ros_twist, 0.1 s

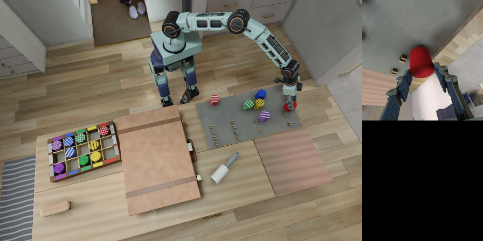R 673 494 90, 42 30 -86, -58 82 0, 54. Base. Camera 859 -345 1116, -34 16 -93, 43 90 -1

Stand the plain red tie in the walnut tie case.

twist: {linear: {x: -0.001, y: 0.007, z: 0.174}, angular: {x: 0.00, y: 0.00, z: 0.00}}
gripper: {position: 0.049}
cmd_vel: {linear: {x: 0.000, y: 0.000}, angular: {z: 0.00}}
